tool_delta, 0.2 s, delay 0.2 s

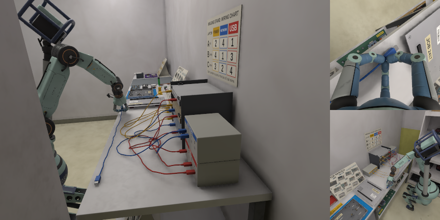R -336 425 1365, -6 86 50, 81 -25 53, 5, tips 0 -10 132, 11 7 130, -8 5 132. Base. Camera 448, -2 31 95, 100 6 0

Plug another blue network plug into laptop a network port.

R504502488500500500495t500505497i497498499m506496496 B500500500
